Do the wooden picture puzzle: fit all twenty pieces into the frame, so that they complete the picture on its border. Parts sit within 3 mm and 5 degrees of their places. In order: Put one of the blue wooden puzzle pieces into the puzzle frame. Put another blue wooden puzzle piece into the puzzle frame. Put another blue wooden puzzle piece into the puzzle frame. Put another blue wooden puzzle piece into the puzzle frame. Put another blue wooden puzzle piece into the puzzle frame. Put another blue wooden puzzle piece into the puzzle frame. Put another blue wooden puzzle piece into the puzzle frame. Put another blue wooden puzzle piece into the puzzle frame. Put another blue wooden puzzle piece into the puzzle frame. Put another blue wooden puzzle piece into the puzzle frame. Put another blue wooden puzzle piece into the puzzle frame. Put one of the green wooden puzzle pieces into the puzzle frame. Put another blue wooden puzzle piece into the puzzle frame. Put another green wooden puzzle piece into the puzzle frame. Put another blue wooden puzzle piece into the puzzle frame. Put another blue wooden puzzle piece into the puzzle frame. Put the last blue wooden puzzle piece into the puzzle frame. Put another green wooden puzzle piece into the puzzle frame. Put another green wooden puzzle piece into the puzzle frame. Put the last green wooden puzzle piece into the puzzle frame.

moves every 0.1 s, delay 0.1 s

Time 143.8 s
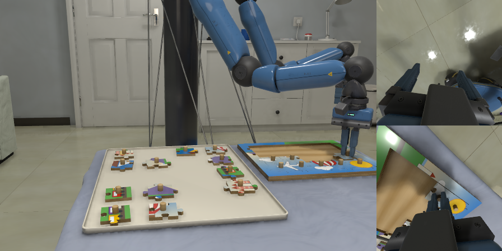C513 R613575475500600500583500445010e548521520 L675565633500600500447500415094e599529638

hold
R500501500500500500510
hold
hold
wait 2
R500499500
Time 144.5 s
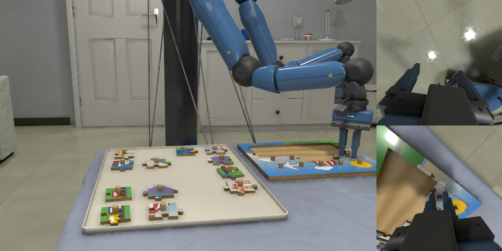C513 R613576475500600500583500445020e548521520 L675565633500600500447500415094e599529638

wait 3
R500494500500500500540
R498488500500500500540
R491486500500501500540
R480489500500502500533
R465493500500503500500
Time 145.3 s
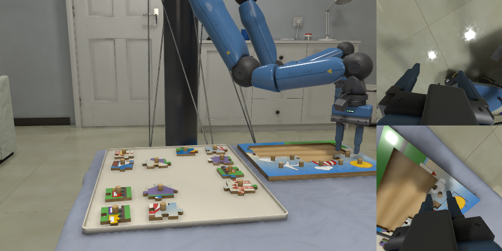C513 R612572474500600500583500444043e547521521 L675565633500600500447500415094e599529638

R453495500500504500500
R445496500500504500500
R441497500500505501500
R440498500500505501500
R439499500500505500500
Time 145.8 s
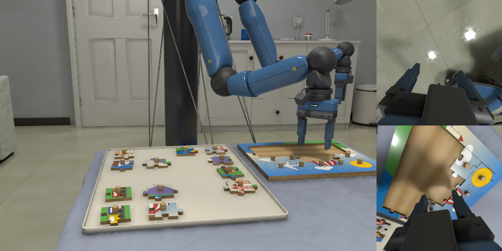C513 R586569474500600499578499438062e529530528 L675565633500600500447500415094e599529638

R439499500500505500500
R438499500500505500500
R438499500499505500500
R437499500499504501500
R435500501499504501500
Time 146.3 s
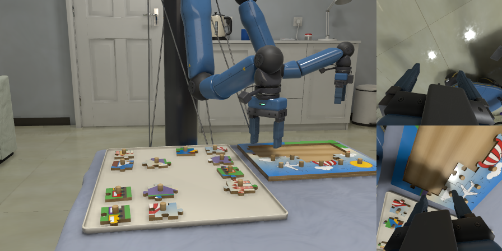C513 R552568475502600499572498431062e512535540 L675565633500600500447500415094e599529638

R435501501499505501500
R435501502500505501500
R435501503500505502500
R435501503500505502500
R435502504501505501500
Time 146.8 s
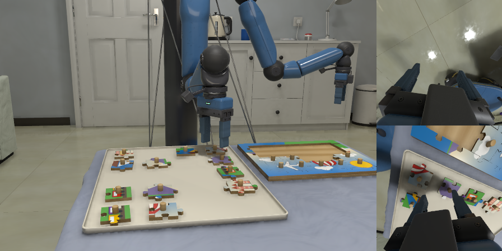C513 R516568476501600498566498425062e506536552 L675565633500600500447500415094e599529638

R435502505501505501500
R435502505501505502500
R436503506501505502500
R437503507501505501500
R440503506501504501500
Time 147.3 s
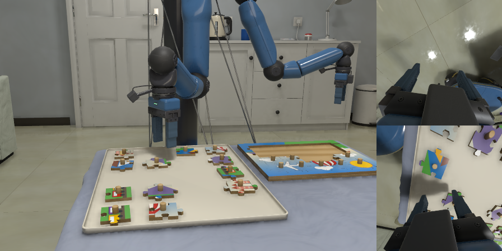C513 R477569479501600499557499418062e506536548 L675565633500600500447500415094e599529638

R445504506501504501500
R458504504500503501500
R473503502500502501500
R486501501
R495500500
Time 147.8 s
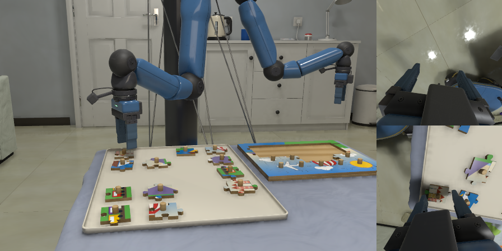C513 R456571482501600500553500415062e502535543 L675565633500600500447500415094e599529638

hold
hold
hold
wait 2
R500508500500500500460
R500515501500500500460
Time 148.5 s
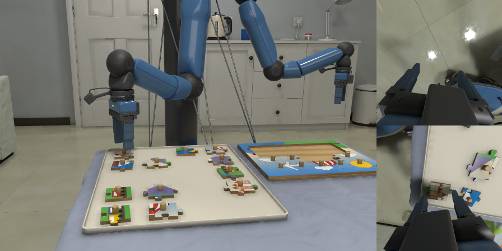C513 R454572482500600500553500415062e502535543 L675565633500600500447500415094e599529638

R500512501500500500460
R499507500500500500460
R500503500500500500462
R500501500
hold
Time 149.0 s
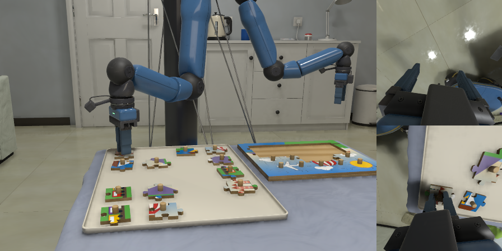C513 R454576482500600500553500415011e502535543 L675565633500600500447500415094e599529638

hold
hold
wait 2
R500492500
R502484500
R509482498499500500500
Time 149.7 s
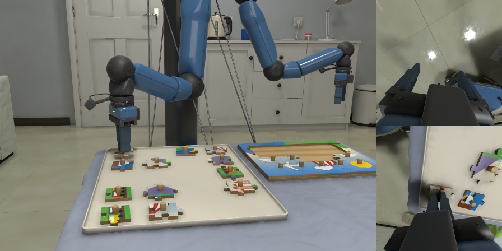C513 R455573482500600500553500415010e502535543 L675565633500600500447500415094e599529638

R520485496
R536490495499501500500
R550494493498501501500
R560496492
R566497492499500499500
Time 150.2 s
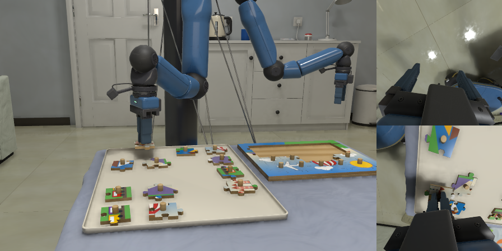C513 R477567479498600498552499415010e507536550 L675565633500600500447500415094e599529638

R569498493499501498500
R572499495499501498500
R574499497499500498500
R575499498499500497500
R576499500
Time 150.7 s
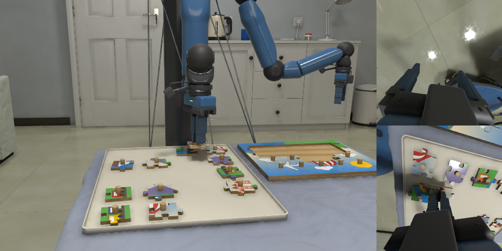C513 R517567476500600496551496414010e506536553 L675565633500600500447500415094e599529638

R576499503500501498500
R575500505501501498500
R573500507
R571500508502500498500
R569501509502501499500
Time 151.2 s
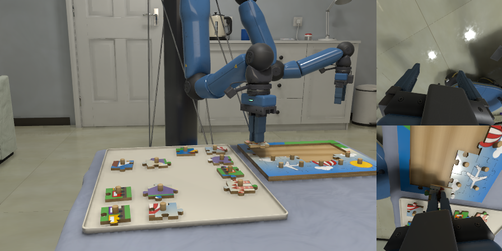C513 R557567479501600497551497414010e512535542 L675565633500600500447500415094e599529638

R568502509502501500500
R566502510503500501500
R564502510
R561502510
R557502509500501499500
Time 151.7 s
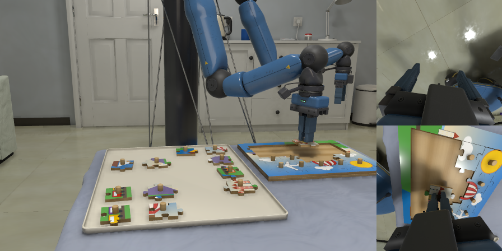C513 R593568485499600500550501413010e531530531 L675565633500600500447500415094e599529638

R552503508
R540503506
R526502504
R512501501
R504500500
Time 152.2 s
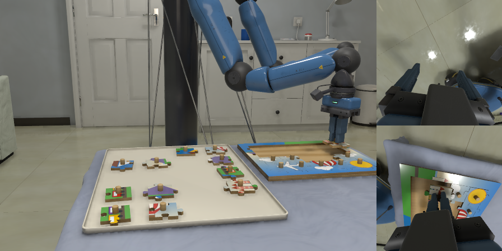C513 R611569488500600500549500413010e543525528 L675565633500600500447500415094e599529638

hold
hold
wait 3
R499505500
R499510500
R500510500
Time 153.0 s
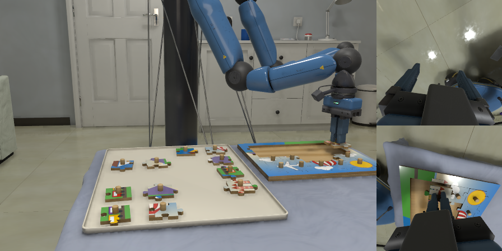C513 R611570488500600500549500413010e543525528 L675565633500600500447500415094e599529638

R500507500
R500505500
R500503500
hold
hold
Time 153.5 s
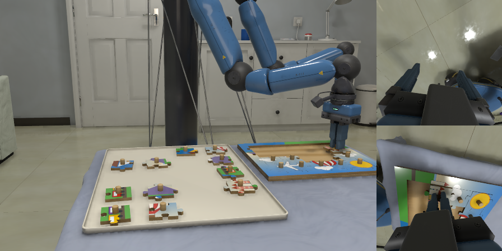C513 R611574488500600500549500413010e543525528 L675565633500600500447500415094e599529638

R500503500
R500505500
R500504500
R500501500
hold
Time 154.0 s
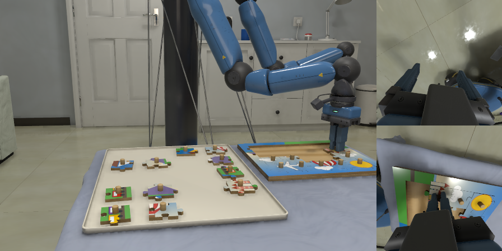C513 R611576488500600500549500413010e543525528 L675565633500600500447500415094e599529638

hold
R500500500500500500510
hold
hold
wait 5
R500494500500505500540
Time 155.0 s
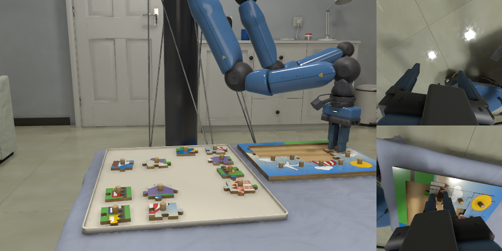C513 R611576488500600500549500413020e543525528 L675565633500600500447500415094e599529638

R498488499500511500540
R491487494500519500540
R482489487500525500540
R469492477500528500540
R458494468500530500532
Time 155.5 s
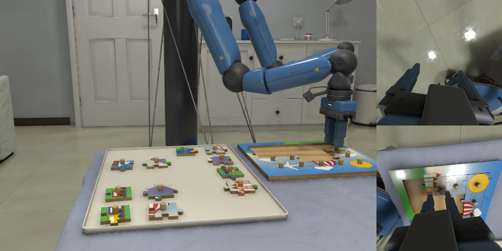C513 R603570482500600500513500401044e539527527 L675565633500600500447500415094e599529638

R452496464500531500500
R449497462500531500500
R448498462500530501500
R448498461500530501500
R448498461500530501500
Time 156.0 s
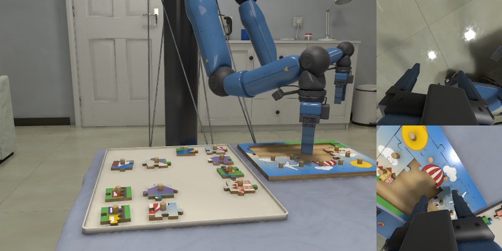C513 R578568463500600500460501408062e529529523 L675565633500600500447500415094e599529638

R448499462500530501500
R449499462499530501500
R449499461499530500500
R449499461500531500500
R449500461500531501500
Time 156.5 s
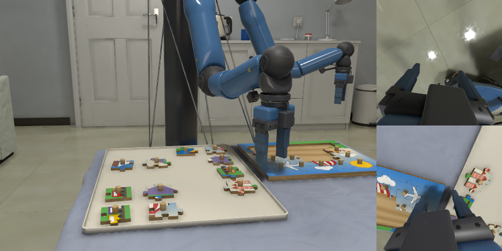C513 R546568440501600501412501452062e520527513 L675565633500600500447500415094e599529638

R449500461499530501500
R448501462499530500500
R448501461500530500500
R449501461500530501500
R449502461499530501500
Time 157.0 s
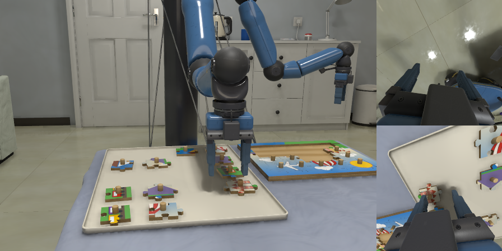C513 R517569418500600501400500509062e511519497 L675565633500600500447500415094e599529638

R449503461499530501500
R451502463500529500500
R455502465499527500500
R466503473499520501500
R479502483499513501500
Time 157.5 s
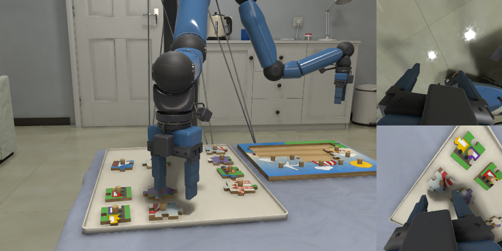C513 R491571399500600501418500557062e499501478 L675564633500600500447500415094e599529638

R491500491499507500500
hold
R500500500
hold
hold
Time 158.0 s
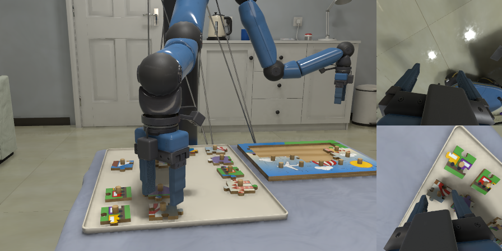C513 R489571397500600500422500562062e498497475 L675565633500600500447500415094e599529638

R501500500
hold
hold
hold
R500507500500500500460
R501514500500500500460
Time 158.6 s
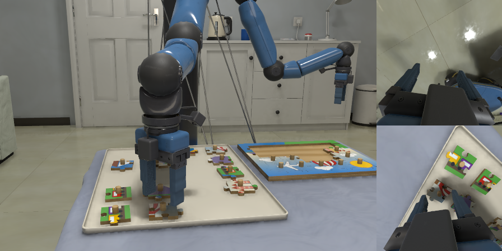C513 R489572397500600500422500562062e498497475 L675565633500600500447500415094e599529638

R501513499500500500460
R500507499
R500503500500500500460
R500501500500500500460
R500500500500500500471
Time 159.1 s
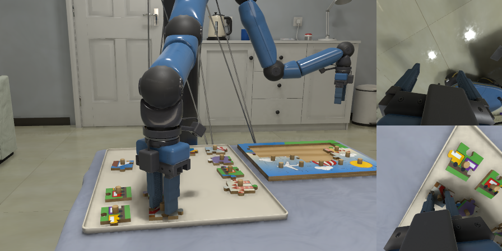C513 R489576397500600500422500562023e498493473 L675565633500600500447500415094e599529638

hold
hold
hold
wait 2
R500492500500493500500
R501484501500484500500
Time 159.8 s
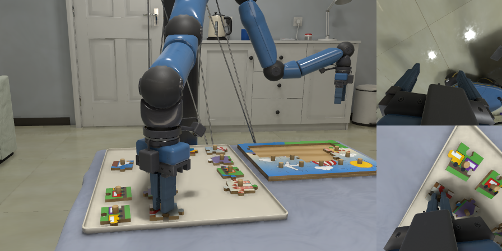C513 R489575397500600500419500559010e498494473 L675565633500600500447500415094e599529638

R508482506500474500500
R517485513500466500500
R530490523500460500500
R542494532500458500500
R548496537501457500500
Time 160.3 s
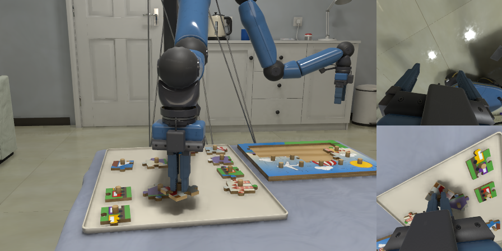C513 R502568406500600499400500497010e505511487 L675565633500600500447500415094e599529638

R550497539501457500500
R551498539501457500500
R552499539500457500500
R552499539500457500500
R551500540501457500500
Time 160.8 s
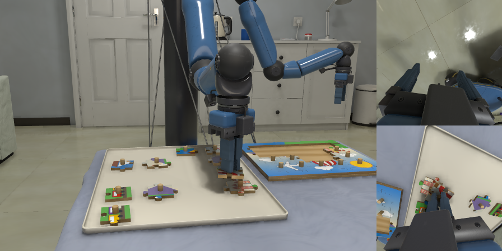C513 R530567428500600499435499424010e515524505 L675565633500600500447500415094e599529638

R551500539501457500500
R552501539501457499500
R551501539501457499500
R550502538500458500500
R551503538500458500500
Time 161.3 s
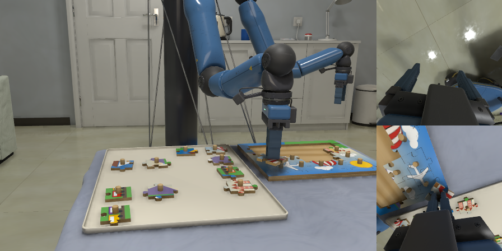C513 R556567447500600500503500400010e521528516 L675565633500600500447500415094e599529638

R551503538501457500500
R548503537501459499500
R544504534500463499500
R534504526500472499500
R523503517501481500500
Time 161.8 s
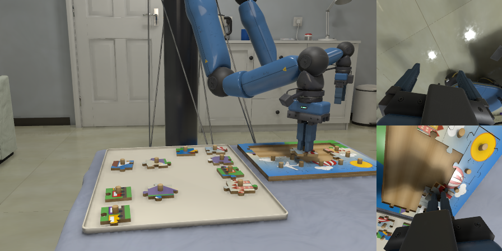C513 R583569468500600500574500433010e530529525 L675565633500600500447500415094e599529638

R511501508501491500500
R503500502500498499500
hold
R499500500500500500500
hold
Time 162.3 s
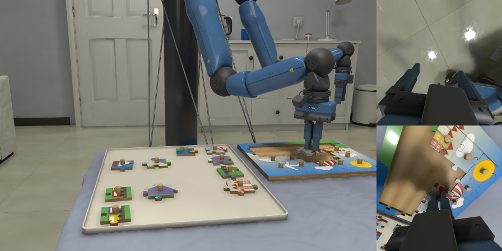C513 R586570471500600500580500439010e531529525 L675565633500600500447500415094e599529638

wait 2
R500505499
R500510499
R499509500500501500500
R500507500
R500505500
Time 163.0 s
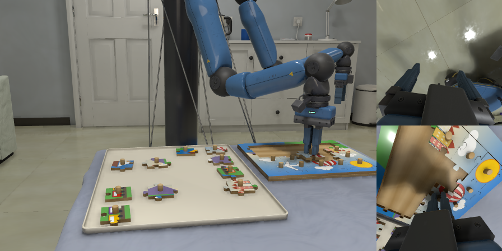C513 R586573470500600500579500439010e530529526 L675565633500600500447500415094e599529638

R500503500
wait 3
R500501501
hold
hold
R499501500
hold
R499501499
R500501499
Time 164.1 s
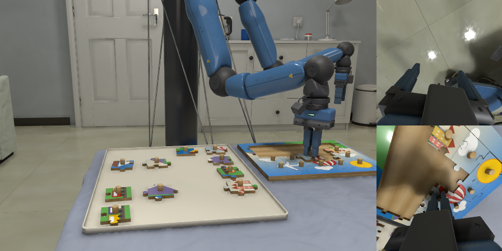C513 R586574470500600500579500439010e530529526 L675565633500600500447500415094e599529638

hold
R501501500500499500500
hold
R500501501
hold
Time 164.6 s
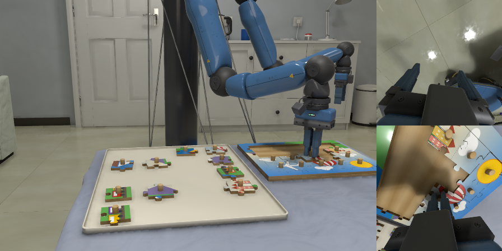C513 R586574470500600500579501439010e530529526 L675565633500600500447500415094e599529638

hold
R500499500
R501498500
R501500500
R500502500
hold
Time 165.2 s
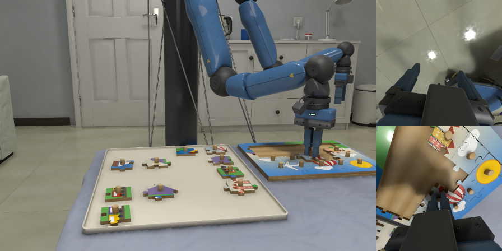C513 R586574470500600500580500439010e530529526 L675565633500600500447500415094e599529638

hold
R499501500
R499501500500501500500
hold
R499501500500500500500
R500501499
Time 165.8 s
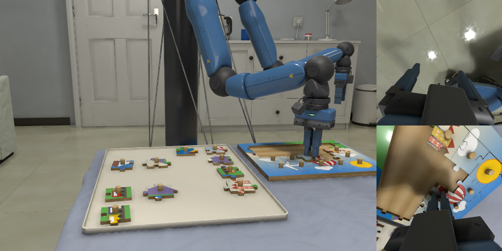C513 R586574470500600500579500439010e530529526 L675565633500600500447500415094e599529638

R501501499500499500500
R501499500500500500500
R501499501
R500499501
R499500501500499500500
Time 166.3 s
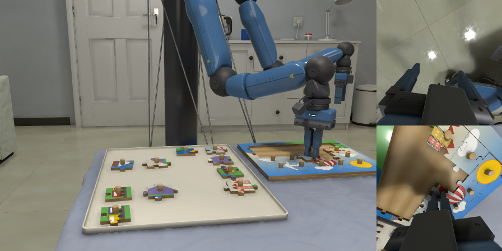C513 R586574470500600500579500439010e530529526 L675565633500600500447500415094e599529638

hold
R500500499
R500500499500501500500
hold
hold
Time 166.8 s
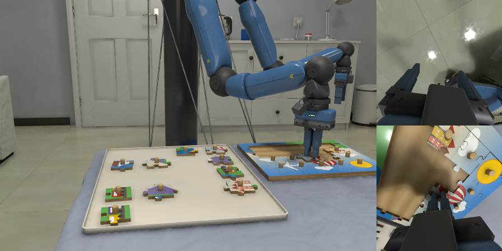C513 R586575470500600500579500439010e530529526 L675565633500600500447500415094e599529638

R500502500
R500505501500499500500
hold
hold
hold
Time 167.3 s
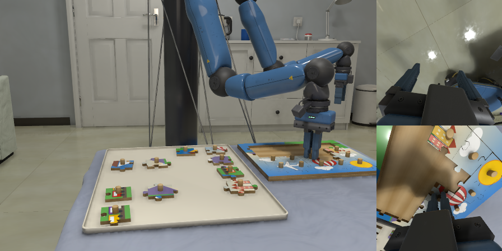C513 R586576471500600500580500440010e530529526 L675565633500600500447500415094e599529638

R500500500500500500510
hold
hold
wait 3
R500494500500507500540
R498488499500517500540
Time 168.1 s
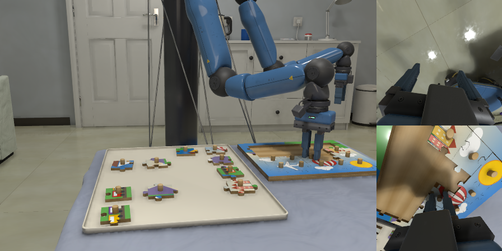C513 R586576471500600500579500438027e530529526 L675565633500600500447500415094e599529638

R490486495500528500527
R479488489500537500500
R465491481500543500500
R452494475500546500500
R444496472500547500500
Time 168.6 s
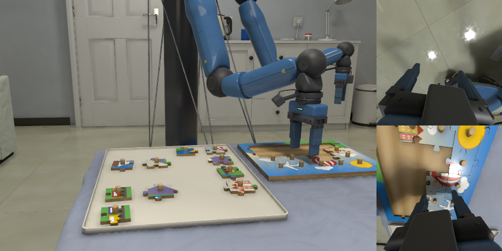C513 R574569464500600500525500403062e525530525 L675565633500600500447500415094e599529638

R442496471500546500500
R441497470500546500500
R441499469500546501500
R441499469500546501500
R441499469500546501500
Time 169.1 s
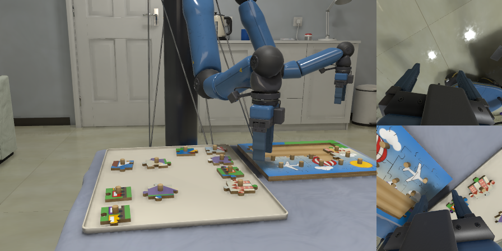C513 R542568448500600500439500420062e516530520 L675565633500600500447500415094e599529638

R440501469500547501500
R440502469500547501500
R441502469500546500500
R442502469499546500500
R444503470499544501500
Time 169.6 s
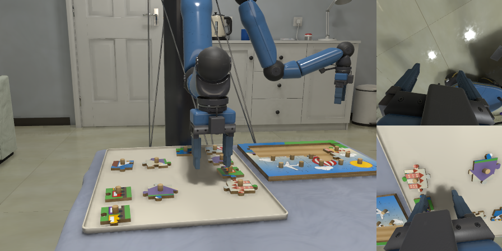C513 R508569431501600501400501498062e506525507 L675565633500600500447500415094e599529638

R448504472500541501500
R460504479500531501500
R474503486499520501500
R487501493499510501500
hold
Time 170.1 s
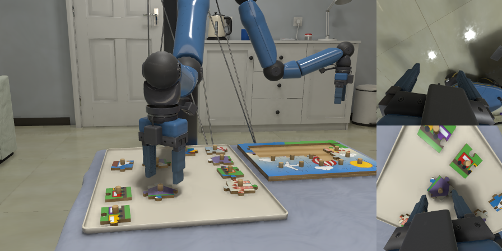C513 R486571419500600500416500555062e498519498 L675565633500600500447500415094e599529638

R501500500500500500500
hold
hold
R500500500
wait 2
R500507500500500500460
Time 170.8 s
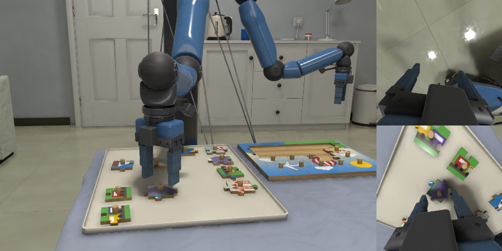C513 R486571419500600500417500556062e499519498 L675565633500600500447500415094e599529638

R500514499500500500460
R500513499500500500460
R500508500
hold
R500500500500500500460
